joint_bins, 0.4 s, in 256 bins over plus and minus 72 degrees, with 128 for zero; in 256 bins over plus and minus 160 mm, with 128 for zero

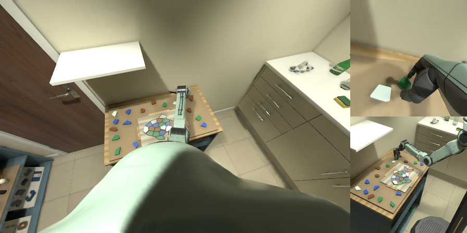R joints 15 32 63 -10 -59 18, 766 -199 47, 0 0 -100, 86 -50 0, 27, tips 19 24 149, 19 89 150, 8 52 90, -14 48 79. Torso joints 676. Base. Camera 98 -12 862, 52 -9 -85, -17 -99 0

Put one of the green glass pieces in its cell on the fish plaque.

128 128 126 128 130 128 62 128 128 128 128 128 128 128 128 128 128 128 128 128 128 128 128
